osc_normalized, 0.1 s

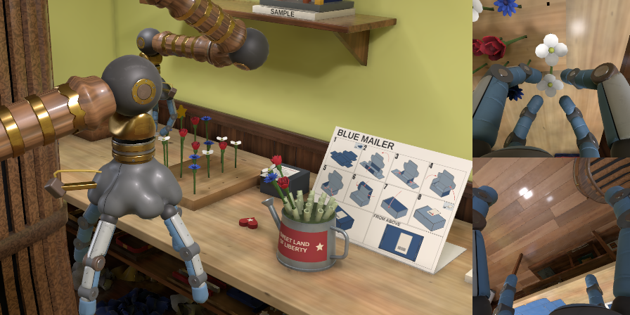R 497 -232 327, 0 0 -100, 0 100 0, 195, tips 0 -110 179, 109 0 179, 0 109 179, -109 0 179. L -159 690 193, 1 -1 -100, 47 -88 1, 47, tips 0 34 179, 33 0 178, 0 -33 179, -33 0 178. Camera 1037 -911 816, -46 82 -34, 87 49 2

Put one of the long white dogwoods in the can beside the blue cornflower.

[0.000, 0.000, 0.000, 0.000, 0.000, 0.000, -1.00, 0.000, 0.000, 0.000, 0.000, 0.000, 0.000, 0.000, 0.000, 0.000, 0.000, 0.000, 0.000, 0.001, -0.001, -0.077, 0.000, 0.000, 0.000, 0.58, 0.000, -0.008, -0.006, -0.015, 0.000, -0.006, 0.000, 0.020, -0.009, 0.018, 0.000, -0.006]
